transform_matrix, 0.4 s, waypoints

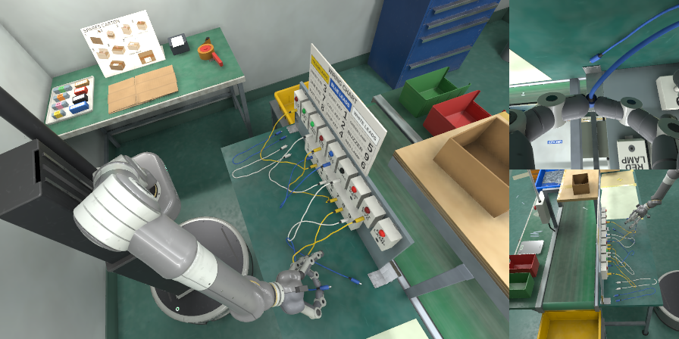R 430 -504 882, 72 -20 -66, 35 93 10, 5, tips 0 -18 159, 30 94 176, 0 10 160, -30 94 176. Base. Camera 286 -576 1781, 17 53 -83, 87 -48 -13
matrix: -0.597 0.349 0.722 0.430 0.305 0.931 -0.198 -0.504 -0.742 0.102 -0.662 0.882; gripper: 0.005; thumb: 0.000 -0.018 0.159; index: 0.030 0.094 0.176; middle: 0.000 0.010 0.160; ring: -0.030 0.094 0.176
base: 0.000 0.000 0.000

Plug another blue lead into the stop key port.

matrix: -0.651 0.176 0.738 0.428 0.196 0.979 -0.060 -0.430 -0.733 0.106 -0.672 0.935; gripper: 0.000; thumb: 0.000 0.001 0.146; middle: 0.000 -0.016 0.141
